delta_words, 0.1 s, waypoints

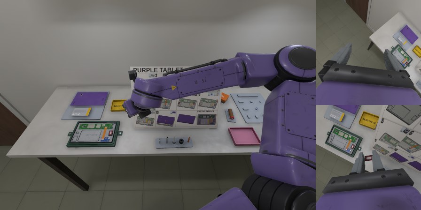R -90 410 371, -32 83 46, 81 -1 59, 25. L -547 249 111, -41 77 49, 77 0 64, 94. Base. Head -26 46. Camera 602, 0 72 70, 100 0 0

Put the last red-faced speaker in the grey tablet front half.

R left 58 down 4 near 6 tipnear 1 ccw 12 close 3 L right 0 tipaway 0 B500500500 E504499
